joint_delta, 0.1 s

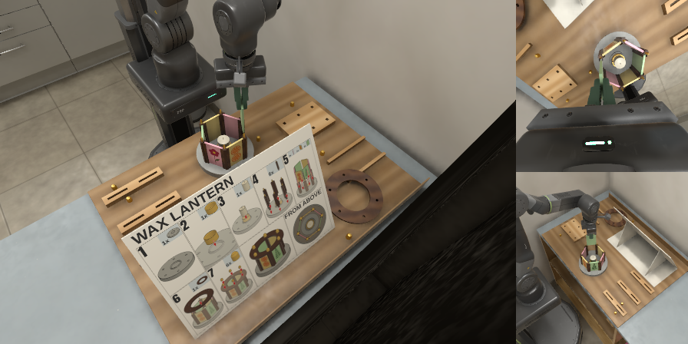R joints -7 20 95 0 65 37, 467 -16 214, 0 0 -100, -50 -87 0, 4. Torso joints 462. Base. Camera 944 -339 760, -44 35 -83, 61 79 1

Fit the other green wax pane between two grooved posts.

R499507508500485501496
